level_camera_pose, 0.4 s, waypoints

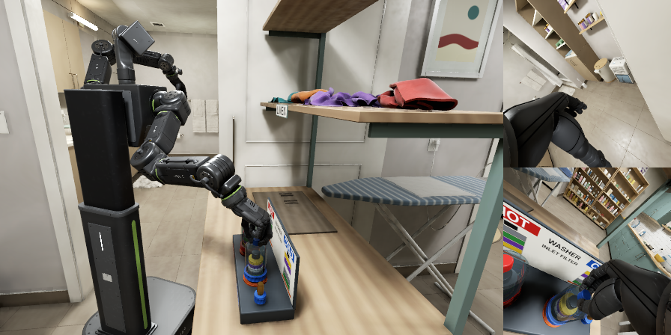R 18 343 541, 0 100 0, 98 0 -17, 9, tips 12 29 103, 20 50 105, 5 51 105, -9 36 47, -18 35 43. L -406 0 1449, 0 100 0, -31 0 -95, 81, tips 13 10 103, 18 -89 104, 3 -90 105, -11 -90 102, -24 -88 86. Base. Camera 493, 1 27 96, 100 -2 0
R505586385500600500598500483009t500500500i500500500m500500500r500500500l500500500 L398500612500600500469500405081t500500500i500500500m500500500r500500500l500500500 B500500500

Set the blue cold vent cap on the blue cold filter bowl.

R505586385500600501599500483008t500499500r500499500l501499501
